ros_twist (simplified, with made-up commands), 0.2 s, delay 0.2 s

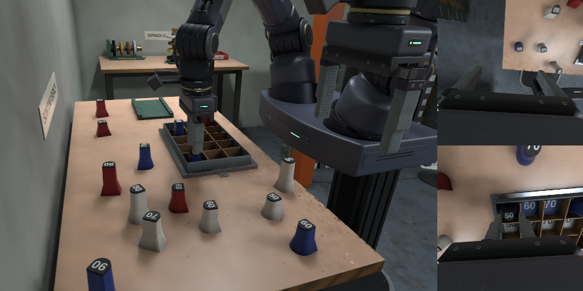R 444 55 64, 0 -1 -100, 0 -100 1, 33. L 341 400 228, 0 0 -100, 0 -100 0, 110. Base. Camera 643 700 364, -34 -85 -41, -93 35 5

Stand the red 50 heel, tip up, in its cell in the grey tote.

right_twist: {linear: {x: 0.135, y: -0.187, z: 0.002}, angular: {x: 0.00, y: 0.01, z: 1.24}}
right_gripper: {position: 0.042}
left_twist: {linear: {x: 0.000, y: 0.000, z: 0.000}, angular: {x: 0.00, y: 0.00, z: 0.00}}
left_gripper: {position: 0.110}
cmd_vel: {linear: {x: 0.000, y: 0.000}, angular: {z: 0.00}}
